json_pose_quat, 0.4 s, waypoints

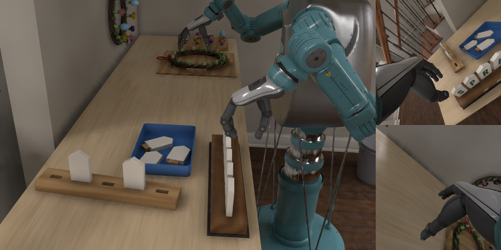R 479 -197 203, 0 0 -100, 100 0 0, 96, tips 15 -12 123, 21 106 124, 4 106 125. L 221 613 249, 0 0 -100, -99 -11 0, 38, tips 15 -20 124, 24 -73 125, 6 -73 126. Base. Camera 205 1412 658, 16 -88 -45, -98 -19 2
{"right": {"position": [0.479, -0.197, 0.203], "rotation": [0.000, -0.707, -0.707, 0.000], "gripper": 0.096, "thumb": [0.015, -0.012, 0.123], "index": [0.021, 0.106, 0.124], "middle": [0.004, 0.106, 0.125]}, "left": {"position": [0.221, 0.613, 0.249], "rotation": [0.001, 0.745, -0.667, 0.000], "gripper": 0.038, "thumb": [0.015, -0.020, 0.124], "index": [0.024, -0.073, 0.125], "middle": [0.006, -0.073, 0.126]}, "base": [0.000, 0.000, 0.000]}

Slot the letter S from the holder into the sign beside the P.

{"left": {"position": [0.220, 0.613, 0.253], "rotation": [0.000, 0.745, -0.667, -0.002]}}
